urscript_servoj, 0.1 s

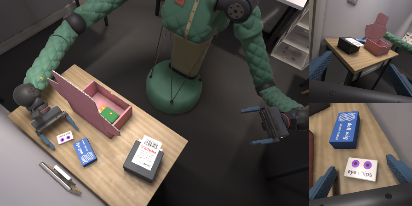R joints 66 25 -58 66 -80 67 -54, 1004 -46 19, 11 76 -64, 99 -15 0, 100. L joints -6 40 38 120 -71 66 -35, 596 533 167, 69 -72 -7, -72 -69 11, 110. Torso joints 528. Base. Camera 1054 367 788, -45 -23 -86, -57 82 8
servoj([1.1570, 0.4415, -1.0097, 1.1590, -1.3882, 1.1648, -0.9469]) # right
rq_move(22) # right
servoj([-0.0965, 0.6945, 0.6693, 2.0972, -1.2350, 1.1557, -0.6180]) # left
rq_move(0) # left
set_torso([0.528])
set_base([0.000, 0.000, 0.0000])

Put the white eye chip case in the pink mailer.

rq_move(115) # right
set_base([0.000, 0.000, -0.0003])
